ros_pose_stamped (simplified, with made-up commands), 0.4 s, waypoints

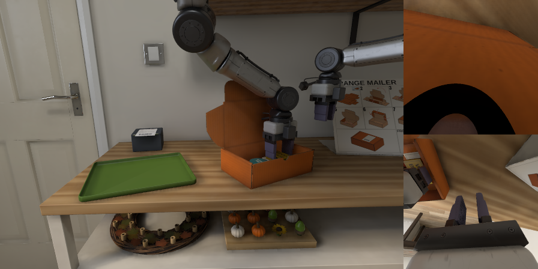R 332 -159 156, 0 1 -100, 50 -87 -1, 24. L 299 -8 48, 0 -1 -100, 42 -91 0, 58. Base. Camera -381 241 288, 97 0 -25, -1 -100 -3
right_pose: {position: {x: 0.3321, y: -0.1594, z: 0.1562}, orientation: {x: -0.966, y: -0.260, z: -0.002, w: 0.007}}
right_gripper: {position: 0.0241}
left_pose: {position: {x: 0.2988, y: -0.0076, z: 0.0481}, orientation: {x: 0.976, y: 0.217, z: -0.002, w: 0.003}}
left_gripper: {position: 0.0580}
base: {forward: 0.0000, left: 0.0000, turn_left: 0.000}

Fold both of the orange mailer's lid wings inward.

right_pose: {position: {x: 0.3433, y: -0.1431, z: 0.1779}, orientation: {x: -0.919, y: -0.391, z: -0.021, w: 0.050}}
left_pose: {position: {x: 0.2940, y: 0.0009, z: 0.1224}, orientation: {x: 0.976, y: 0.217, z: -0.002, w: 0.003}}
